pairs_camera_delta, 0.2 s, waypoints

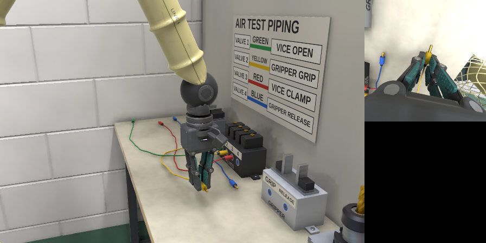R 44 146 837, 2 95 32, -93 14 -35, 12. Base. Camera 479, -1 -95 -32

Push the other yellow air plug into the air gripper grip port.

position x=+12 y=-1 z=-9 rotation rx=-0.3 ry=-15.2 rz=-5.0 grip=-12 | base forward=+0 left=+0 turn_left=+0.0
